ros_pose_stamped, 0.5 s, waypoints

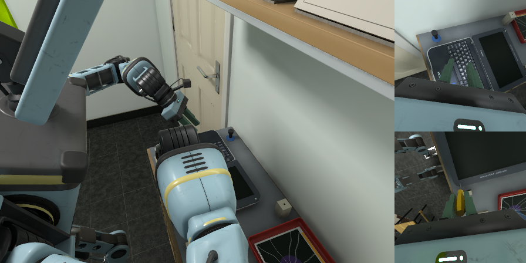R 363 -149 137, 0 1 -100, 100 -4 -1, 19. L 486 127 146, 55 -33 -77, -52 -86 0, 31. Base. Camera 290 -484 663, 24 72 -65, 94 -35 -3
right_pose: {position: {x: 0.3628, y: -0.1486, z: 0.1371}, orientation: {x: -0.720, y: -0.694, z: -0.002, w: 0.005}}
right_gripper: {position: 0.0188}
left_pose: {position: {x: 0.4862, y: 0.1272, z: 0.1460}, orientation: {x: 0.907, y: -0.252, z: 0.326, w: 0.091}}
left_gripper: {position: 0.0310}
base: {forward: 0.0000, left: 0.0000, turn_left: 0.000}

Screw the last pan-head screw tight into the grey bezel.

right_pose: {position: {x: 0.3644, y: -0.1486, z: 0.1371}, orientation: {x: -0.977, y: -0.215, z: -0.003, w: 0.005}}
right_gripper: {position: 0.0000}
left_pose: {position: {x: 0.4866, y: 0.1270, z: 0.1462}, orientation: {x: 0.907, y: -0.252, z: 0.326, w: 0.091}}
base: {forward: 0.0001, left: 0.0001, turn_left: 0.000}
